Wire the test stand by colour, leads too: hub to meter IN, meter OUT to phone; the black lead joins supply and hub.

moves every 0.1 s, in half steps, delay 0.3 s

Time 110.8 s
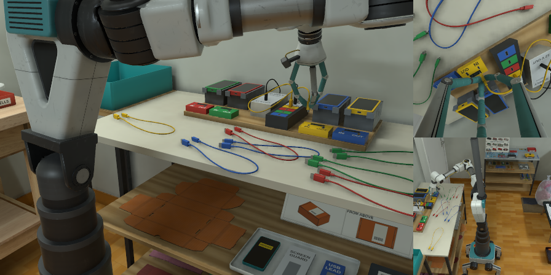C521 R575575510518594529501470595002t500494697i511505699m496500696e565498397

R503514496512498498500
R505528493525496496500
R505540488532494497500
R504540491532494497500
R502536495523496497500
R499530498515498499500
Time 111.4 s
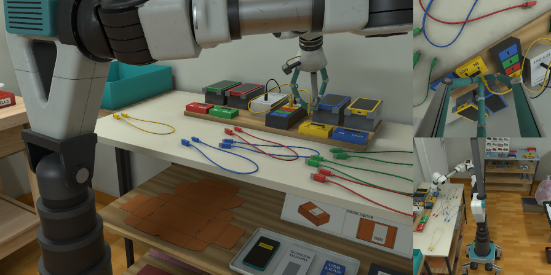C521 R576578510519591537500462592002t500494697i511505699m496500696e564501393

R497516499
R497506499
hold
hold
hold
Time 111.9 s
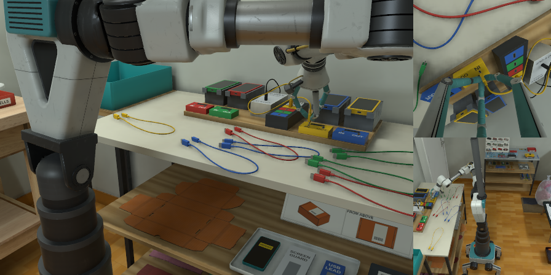C521 R577585510519584550497450586002t500494697i511505699m496500696e563508383

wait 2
R497500499504498498500
R495502498505496497500
R495504498
R497504499504498498500e499496498
R498506501e499496498
R497506499
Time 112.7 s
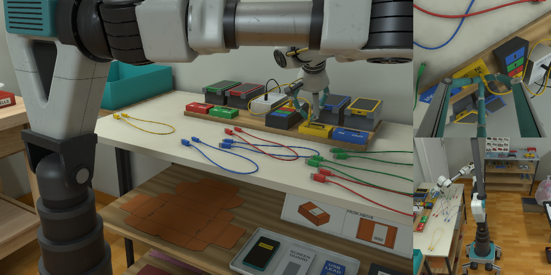C521 R577585510519583552496448585002t500494697i511505699m496500696e562509382

R497506499t500520492i469482484m524488488
Rt500523490i466479481m528486485
Rt500525488i462477478m531484482
Rt500527487i461476477m533483481
hold
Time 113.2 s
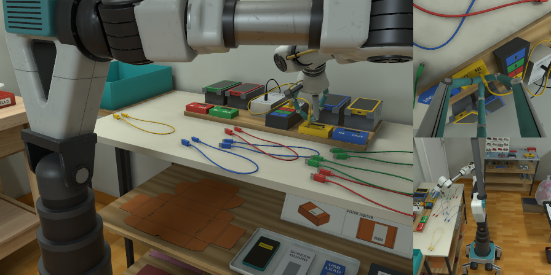C521 R577586510520582553495447584001t500494697i510506699m496500696e562508382

Ri461475477
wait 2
R497506499
R497508499499498498500
R496510497t500526488
R496512497498496501500
hold
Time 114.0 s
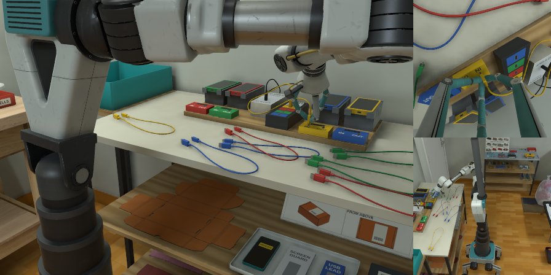C521 R577586510520582553494447584001t500495696i510506699m496501696e562508382

hold
hold
hold
R497512499498494501500
R497512499498486501500
R499512498498482501500
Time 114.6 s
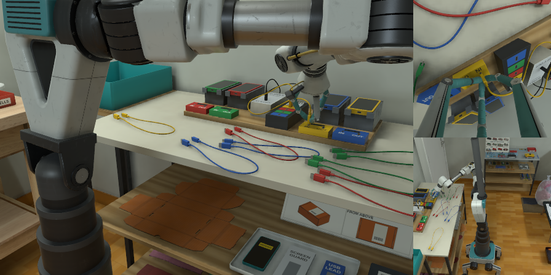C521 R577586510519582554492447584001t500495696i510507699m496501696e562508381

R497508499500484500500
R497508499500496500500
R496508500498508501500
R493508499498516501500
R493508499498518501500
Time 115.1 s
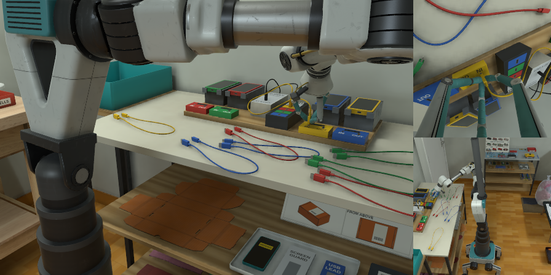C521 R577587510514582555485447583001t500495696i509507699m496501696e562509380

R493508499500520500500
R493508499500522500500
R493508499498522501500
R493508499498516501500
R495508498498504501500
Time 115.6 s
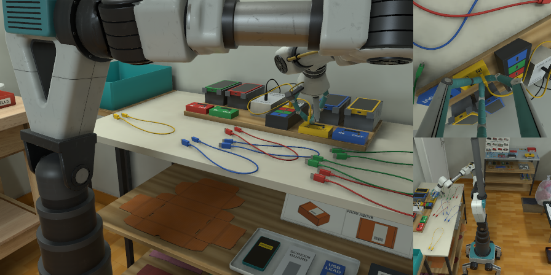C521 R577587510521582553496447584001t500495696i510507699m496501696e562509382

R496508497498492501500i460477477
R499508498498484501500
R499508498500484500500
R497508499500488500500
hold
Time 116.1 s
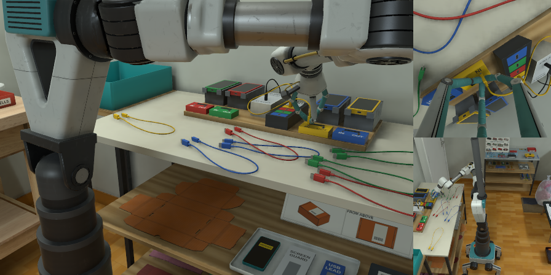C521 R577587510522582552498447585001t500495696i510507699m497501696e562509383

Ri461475477
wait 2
R496510497498500501500
R496512497498498501500
R496516497498496501500
R496516497498494501500
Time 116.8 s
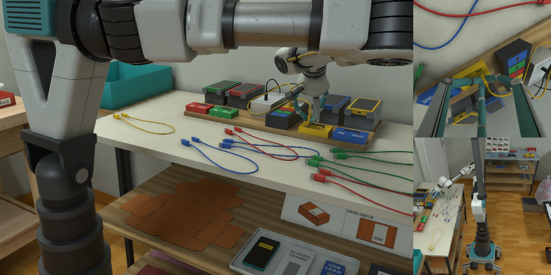C521 R577587510519582554492447584001t500495696i510507699m496501696e562509381

hold
hold
hold
R495512498
R495514498
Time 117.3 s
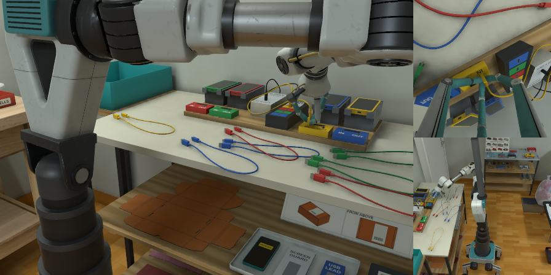C521 R577588510517582554490447584001t500496696i509508699m496501696e562509381

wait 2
R496508497
R496502497
hold
Rt500519492i470480485m525486487
R496500497t500507497i489493496m509495496
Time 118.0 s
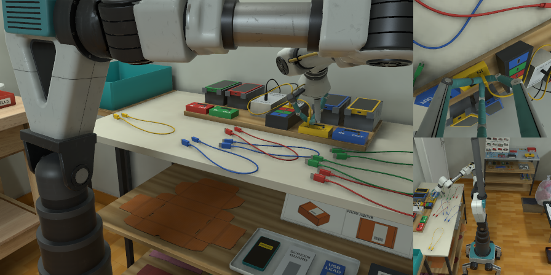C521 R577588510517582554490447584001t500496696i509508699m496501696e562509381

Rt500499500i500501500m500501500
R497498499t500499500i501501500m499501500
Ri499499500m501500500
R496488500i500499500m501500500
R496476500t500497500i502501499m498501500
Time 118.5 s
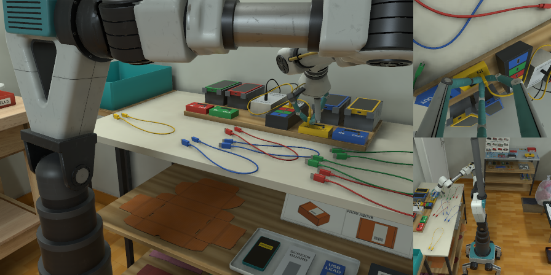C521 R577588509517583554490447584005t500494697i511509700m495502697e562509380

R495460498t500490501i507503499m490507501
R495446496t500495501i503500499m494505501
R492430493t500491502i505501500m491506502
R490420489t500489501i507503500m491505501e496482484
R489418488t500489501i506503500
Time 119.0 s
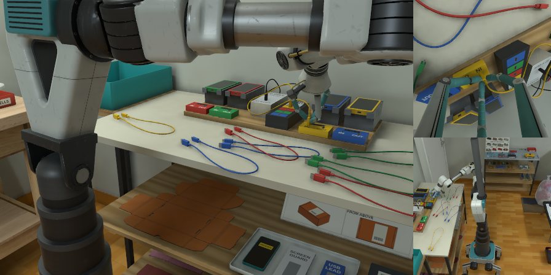C521 R577583509517583554490447584018t500487697i516511699m488506698e562509379

R491428487m495503501
R491454491
R494476497
hold
hold
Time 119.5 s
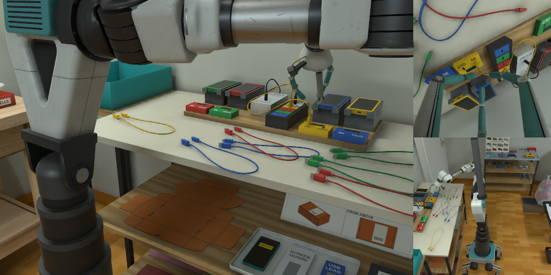C521 R575568507517582554490447584039t500474699i523513699m478513699e560506376

hold
R470502511493512508500t500504501i497498501m505497500
R440506523485524519500
R404510537476538528500t500505500i496498500m505497500
R384516545470548534500t500502499i498499499m502499499e518446626
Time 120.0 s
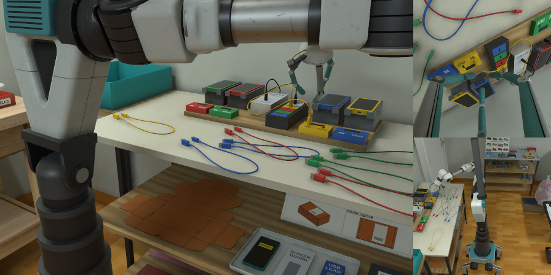C521 R574566507516583553492448585038t500475699i522513699m478512700e561505377

R373522546467556533500t500509497i489493496m511494496e510440648
R371528547467558531500t500502500i498499500m501500500e498442657
R373534546465560527500t500504499i495497499m506497499
R377538546464560526500t500497502i503502502m495503502
R391544541465556520500i502501501
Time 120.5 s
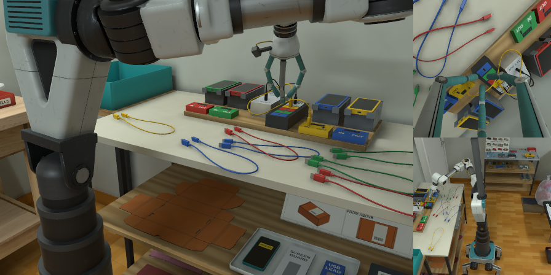C521 R553571515511594532529466589018t500484698i514508697m488507697e564496399

R409548534470550516500
R440550520478538509500
R467546510485526506500e487516552
R488532502e494510523
hold
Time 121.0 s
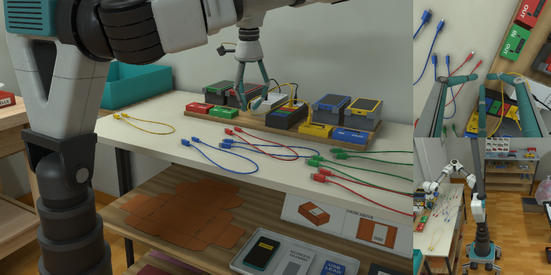C521 R528582523502600503570497571025t500481700i516509699m484510699e559490437

R497504499
R497498499
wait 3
R488522499501508502500
R481546499501514502500
R480562497500514500500
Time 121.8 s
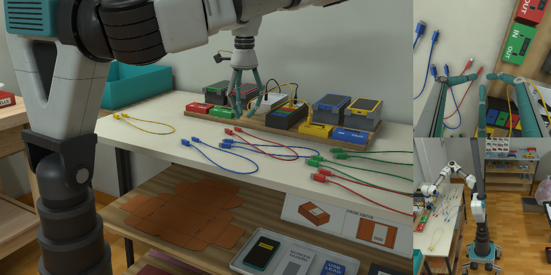C521 R526587523500600500574500568025t500481700i516509699m484510699e558491440

R486554498500510500500
R492534497
R496514500
hold
hold
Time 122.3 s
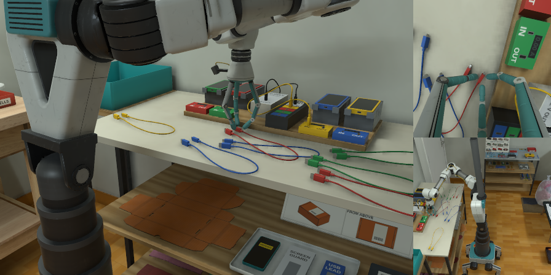C521 R524597523500600500579501561025t500481700i516509699m484510699e559496443

Rt500504499i498499500m502499500
Rt500506499i496498500m504497500
hold
Rt500504500i496498500m504497500
Rt500504500i496498500m504498500
Rt500500501i496497500m504498500
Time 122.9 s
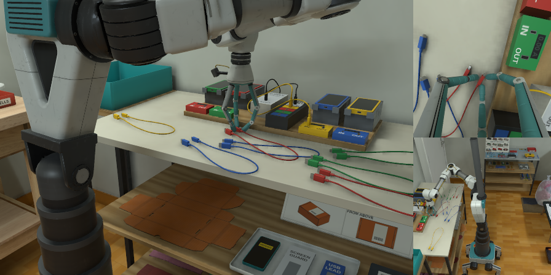C521 R524598523499600500579501561019t500485699i514508699m486508699e559497443

Rt500499500i496497500m500500499
Ri496497500m499500500
Ri496497500
Rt500504499i497498498m503498499
Rt500508498i493495497m509495497
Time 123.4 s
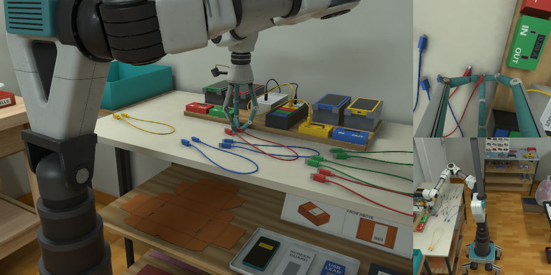C521 R524598523499600500579501561011t500487700i509506700m490506700e559497443

Rt500509497i493495496
Ri494494497
Ri494494497m505495498
hold
hold
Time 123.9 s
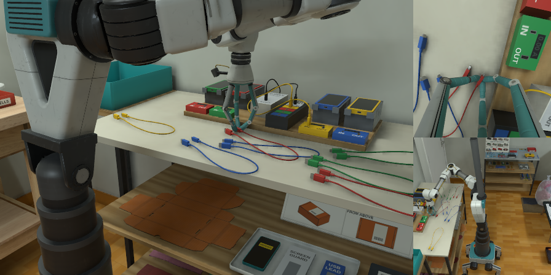C521 R524598523499600500579501561005t500488699i505505699m494505698e559497443

R499460498500480500500t500511496i488491494m510492495e500480491
R501424497500458500500t500517493i481487490m517488491e499464485
R505398497502436499500t500518493i481486490m518488491e500458478
R513404495500422500500e502464474
R522426495500412500500i483486491e503480476
R530450493499410498500e508490476
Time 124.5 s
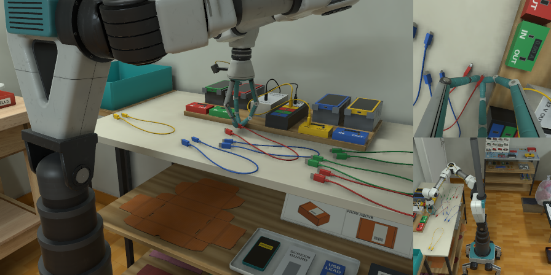C521 R524590523499600500569500573003t500489698i503505698m495505698e558491440

R535466493499408498500e509502477
R537476492500408500500e509506477
R538484491500408500500
R538488491500410500500
R540494490499410498500
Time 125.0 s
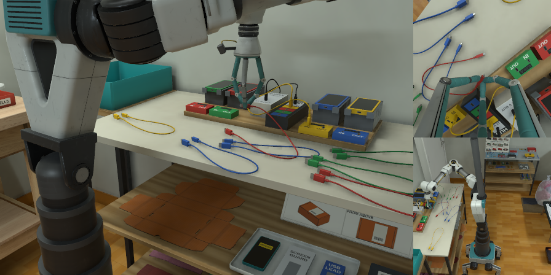C521 R529577522500600500517500599003t500489698i503505698m495505698e559488436

R538498491499410498500e509514479
R535508493501414497500e509516482
R527516495502420499500i484485491m518488491e507518487
R516526496500436500500e505518493
R508530498500452500500
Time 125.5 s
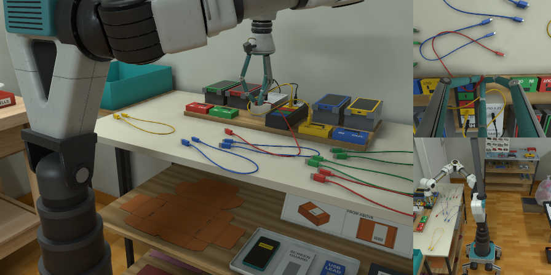C521 R539576520500600500444500583003t500489698i503505698m495505698e561492431

R499524498499470498500
hold
hold
hold
hold
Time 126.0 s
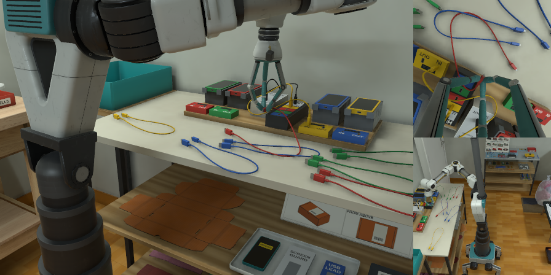C521 R543581519500600500417500555003t500489698i503505698m495505698e562494430

Rt500516494i484484491m517488491
hold
hold
hold
R499510498
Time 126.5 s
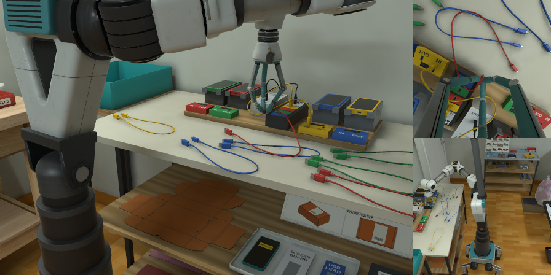C521 R543582519500600500415500553003t500489698i504505698m495504697e562495430

R499522498501502502500
R499530498
R499530498
R498528501
R500528504t500517494i481487490
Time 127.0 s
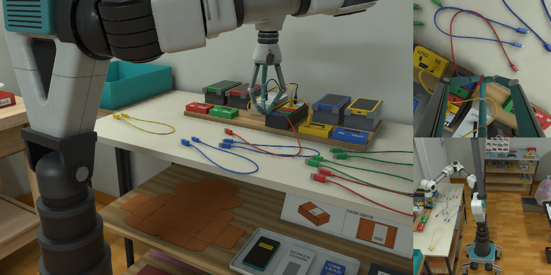C521 R543583519500600500416500554003t500489699i504504698m496504697e562495430

R502522508
R505520509m515489493
R504514507
hold
hold
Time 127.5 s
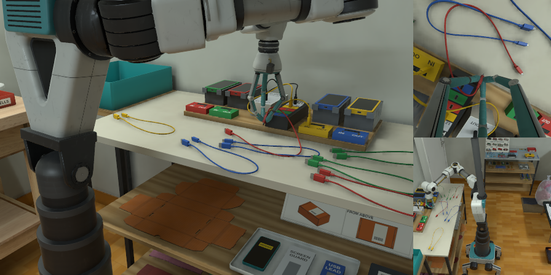C521 R543589519499600500416499554002t500489699i504504698m497504697e562499431

hold
hold
hold
Rt500526489i471481483m526483485
R497494499t500531486i465478478m532479481
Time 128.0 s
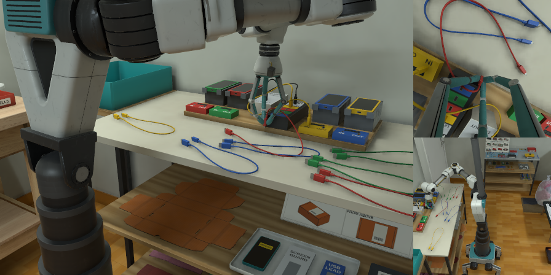C521 R544591520499600500416499554003t500489699i504505698m496505697e562500432

R492476493501500497500m532479480
R486454487i465477477e502480486
R485422485e500464482
R483402493e496458488
R457410525506498495500e488458515
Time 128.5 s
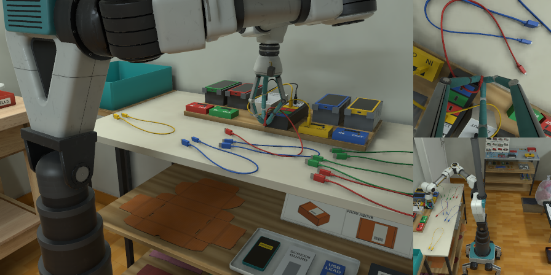C521 R543590520500600501416500554002t500490698i504505698m497505697e563498431

R420434555511498492500e479464550
R390466583517500489500
R374486595517500489500
R370496602519500488500e452490606
R366498602519500490500e444492608
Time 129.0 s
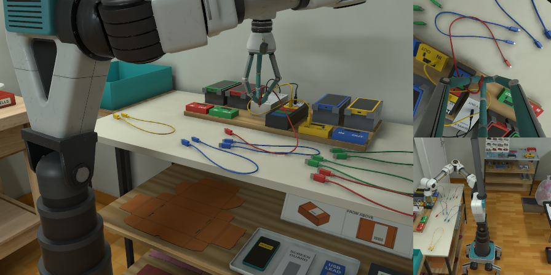C521 R537574523503600504416500554002t500490698i504505698m497505697e561490433

R366500602519500490500e434496611
R369502600519500490500e428500608
R376502596518500491500e424504601
R387502586518500491500e423504590
R408508566514498493500
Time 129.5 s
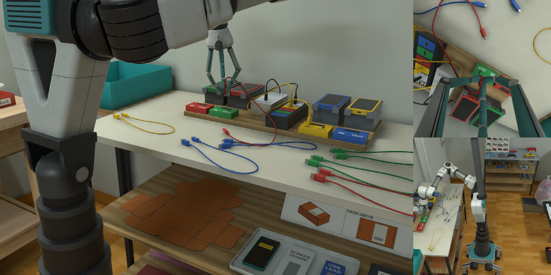C521 R510572546512598517416501554002t500490698i504505698m497505697e549487457

R435516548511498494500
R464514526
R485506510504500500500
hold
hold
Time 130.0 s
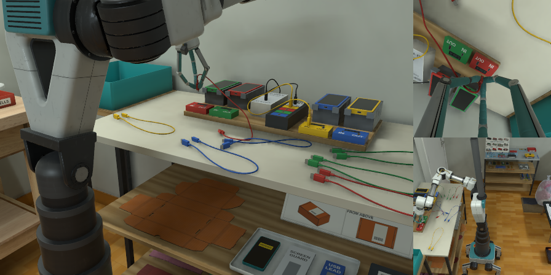C521 R487574566519594528416501554002t500490698i504505698m497505697e533489478

hold
hold
hold
hold
hold
